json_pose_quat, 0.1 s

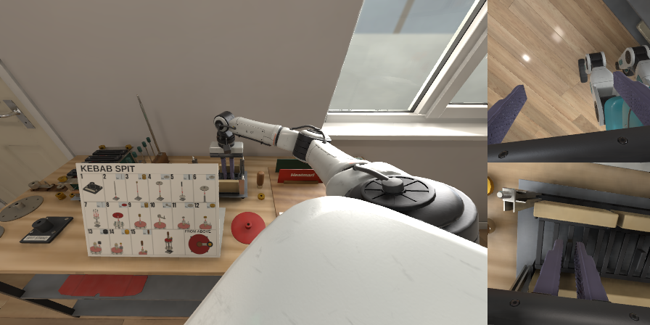R 508 -453 63, -1 2 -100, 80 60 0, 17. L 248 279 365, 0 0 -100, 0 -100 0, 128. Base. Head -52 38. Camera 123 -68 560, 49 -62 -61, -79 -61 0
{"right": {"position": [0.508, -0.453, 0.063], "rotation": [0.010, -0.446, -0.895, -0.004], "gripper": 0.017}, "left": {"position": [0.248, 0.279, 0.365], "rotation": [0.000, 1.000, 0.000, 0.000], "gripper": 0.128}, "base": [0.000, 0.000, 0.000], "head": [-0.909, 0.658]}

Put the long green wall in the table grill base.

{"right": {"position": [0.508, -0.453, 0.066], "rotation": [0.009, -0.446, -0.895, -0.004], "gripper": 0.022}}
